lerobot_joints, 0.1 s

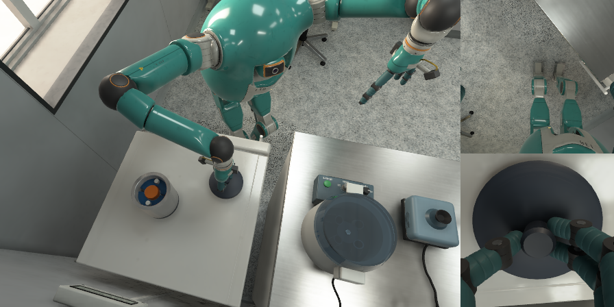R joints -47 120 59 116 -77 68 89, 395 -358 38, 1 1 -100, -67 74 0, 18, tips 0 -19 145, 12 17 146, -12 16 146. L joints 123 57 -59 88 -71 114 -24, 482 135 292, 0 0 -100, 0 -100 0, 126, tips 0 75 145, 12 -74 147, -12 -74 147. Torso joints 421. Base. Camera 682 -484 878, -39 21 -90, 52 85 -3
{"right_j1.pos": -47.0, "right_j2.pos": 120.1, "right_j3.pos": 58.5, "right_j4.pos": 116.3, "right_j5.pos": -77.4, "right_j6.pos": 67.7, "right_j7.pos": 88.5, "right_grip.pos": 14, "right_thumb_x.pos": 0.0, "right_thumb_y.pos": -19.1, "right_thumb_z.pos": 144.6, "right_index_x.pos": 11.5, "right_index_y.pos": 16.5, "right_index_z.pos": 146.1, "right_middle_x.pos": -11.5, "right_middle_y.pos": 15.9, "right_middle_z.pos": 145.9, "left_j1.pos": 122.7, "left_j2.pos": 57.1, "left_j3.pos": -58.7, "left_j4.pos": 88.4, "left_j5.pos": -71.0, "left_j6.pos": 114.3, "left_j7.pos": -24.4, "left_grip.pos": 100, "left_thumb_x.pos": 0.0, "left_thumb_y.pos": 75.1, "left_thumb_z.pos": 145.4, "left_index_x.pos": 11.5, "left_index_y.pos": -74.0, "left_index_z.pos": 146.6, "left_middle_x.pos": -11.5, "left_middle_y.pos": -74.0, "left_middle_z.pos": 146.6, "t1.pos": 421.3, "forward.pos": 0.0, "left.pos": 0.0, "turn_left.pos": 0.0}

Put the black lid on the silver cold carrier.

{"right_j1.pos": -46.5, "right_j2.pos": 119.8, "right_j3.pos": 58.7, "right_j4.pos": 116.3, "right_j5.pos": -77.1, "right_j6.pos": 68.4, "right_j7.pos": 88.4, "right_grip.pos": 3, "right_thumb_x.pos": 0.0, "right_thumb_y.pos": -2.2, "right_thumb_z.pos": 137.6, "right_index_x.pos": 11.5, "right_index_y.pos": 2.7, "right_index_z.pos": 141.3, "right_middle_x.pos": -11.5, "right_middle_y.pos": 4.4, "right_middle_z.pos": 140.9, "left_j1.pos": 122.7, "left_j2.pos": 57.1, "left_j3.pos": -58.7, "left_j4.pos": 88.5, "left_j5.pos": -70.9, "left_j6.pos": 114.3, "left_j7.pos": -24.3, "left_grip.pos": 100, "left_thumb_x.pos": 0.0, "left_thumb_y.pos": 75.1, "left_thumb_z.pos": 145.4, "left_index_x.pos": 11.5, "left_index_y.pos": -74.0, "left_index_z.pos": 146.6, "left_middle_x.pos": -11.5, "left_middle_y.pos": -74.0, "left_middle_z.pos": 146.6, "t1.pos": 421.3, "forward.pos": 0.0, "left.pos": 0.0, "turn_left.pos": 0.0}
